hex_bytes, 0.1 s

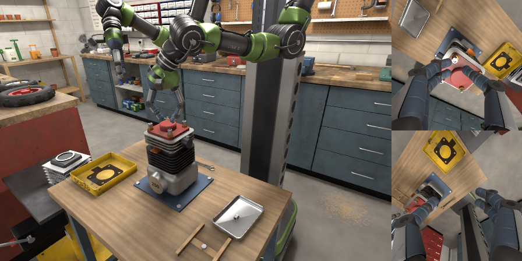R -282 164 833, 0 100 0, -28 0 96, 70, tips 0 -45 145, 12 43 147, -12 43 146. L -95 253 624, 0 100 -1, -99 0 11, 19, tips 0 19 145, 12 -18 147, -12 -17 147. Base. Camera 549, -2 44 90, 100 4 0

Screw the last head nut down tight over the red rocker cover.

80080080080080080070F800800800800800800800800800800800800800800800D8F800800800800800800800800800800800800
